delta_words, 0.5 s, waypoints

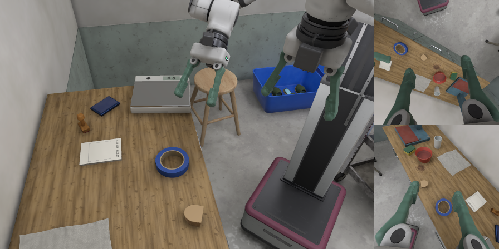R 22 450 560, -34 66 -67, -85 10 52, 74. L 198 335 408, 0 100 0, 82 0 -58, 100. Camera 756, 0 70 72, 100 0 0

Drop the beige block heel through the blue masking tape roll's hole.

R right 3 down 12 near 143 tipnear 3 ccw 16 tipleft 8 L right 1 down 8 tipaway 0
